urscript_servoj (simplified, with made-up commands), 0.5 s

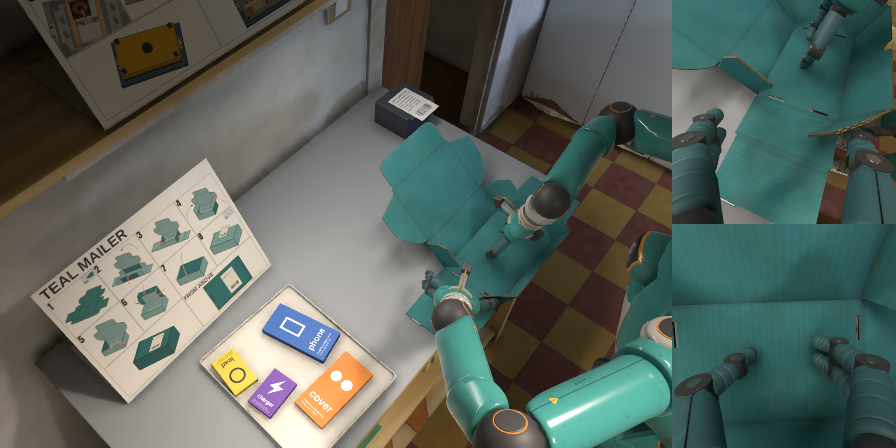R joints 85 29 -71 109 -123 97 3, 433 7 861, 32 -5 -95, 1 -100 5, 60, tips 0 -39 145, 12 38 147, -12 38 146. L joints 81 93 -89 123 -58 23 -142, 420 198 900, 25 -66 -70, -95 -32 -3, 126, tips 0 76 145, 12 -74 147, -12 -74 147. Torso joints 456. Base. Camera 175 858 2008, 40 -45 -80, -75 -66 -1
right: servoj([1.4897, 0.5130, -1.2441, 1.9014, -2.1523, 1.6906, 0.0545])
right: rq_move(134)
right: set_thumb([0.000, -0.039, 0.145])
right: set_index([0.012, 0.038, 0.147])
right: set_middle([-0.012, 0.038, 0.146])
left: servoj([1.4106, 1.6250, -1.5522, 2.1519, -1.0197, 0.4030, -2.4805])
left: rq_move(0)
left: set_thumb([0.000, 0.076, 0.145])
left: set_index([0.012, -0.074, 0.147])
left: set_middle([-0.012, -0.074, 0.147])
set_torso([0.456])
set_base([0.000, 0.000, 0.0000])

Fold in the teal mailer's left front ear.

right: servoj([1.4762, 0.5075, -1.2596, 1.8836, -2.1637, 1.6707, 0.0484])
right: rq_move(124)
right: set_thumb([0.000, -0.045, 0.146])
right: set_middle([-0.012, 0.035, 0.148])
left: servoj([1.5827, 1.4715, -1.6671, 2.1935, -1.4211, 0.3368, -1.9681])
left: set_thumb([0.000, 0.075, 0.145])
left: set_index([0.012, -0.074, 0.146])
set_torso([0.455])
set_base([0.000, 0.000, -0.0003])
